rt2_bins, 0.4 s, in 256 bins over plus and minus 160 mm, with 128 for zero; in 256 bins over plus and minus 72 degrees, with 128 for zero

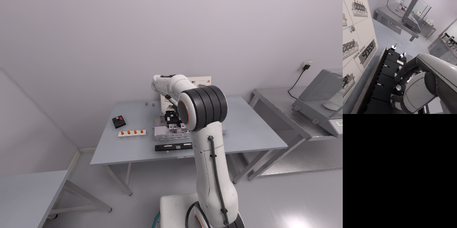R 632 2 937, 4 -6 -100, -21 -98 5, 43, tips 21 33 176, 34 98 178, 9 97 178, -14 57 87, -31 57 79. Base. Head -6 42. Camera 25 148 1500, 74 -8 -67, -10 -99 0

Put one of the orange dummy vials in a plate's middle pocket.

0 128 128 155 128 128 128 173 128 129 128 128 128 128 128 128 128 128 128 131 127 128 130 128 128 128 128 128
